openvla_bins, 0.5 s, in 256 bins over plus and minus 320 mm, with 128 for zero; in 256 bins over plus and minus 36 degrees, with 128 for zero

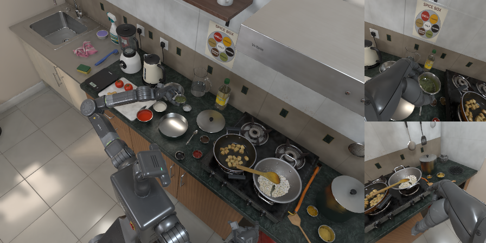R 266 438 1119, -4 -14 99, 100 2 4, 72, tips 15 -12 123, 15 105 124, 6 44 75, -10 40 66, -22 39 60. L -18 -123 1434, 74 52 43, -21 78 -59, 34, tips 14 -13 124, 15 -80 126, 6 -45 63, -10 -43 55, -22 -42 51. Base. Camera 1499, 5 -60 -80

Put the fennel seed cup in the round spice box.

128 128 128 128 128 128 192 128 128 128 128 128 128 128 128 128 128 128 128 128 128 128 132 135 151 125 152 160 51 128 128 128 128 128 128 128 128 128 128 128 128 128 128 128 128 128 128
